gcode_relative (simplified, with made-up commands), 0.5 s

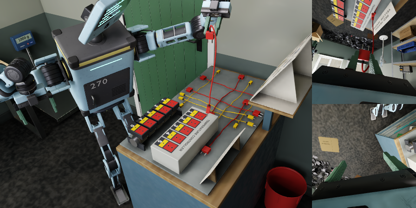R 321 -367 310, 0 0 -100, 0 100 0, 110. L 518 345 494, 37 -60 -71, 85 52 0, 31. Base. Camera 1303 -342 936, -71 36 -60, 52 85 -11

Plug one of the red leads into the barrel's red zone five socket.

T2 G91 G1 X0.0 Y0.0 Z0.0 A0.0 B0.0 C0.0 S18.1
